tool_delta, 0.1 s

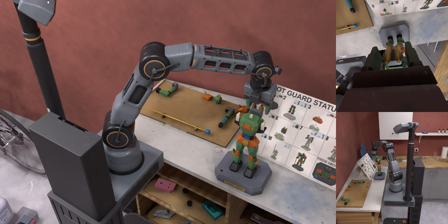R 292 815 992, 10 99 14, 83 0 -56, 58. Base. Camera 1121, -2 64 77, 100 4 0

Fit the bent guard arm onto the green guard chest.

R502500482500500499501 B500500500
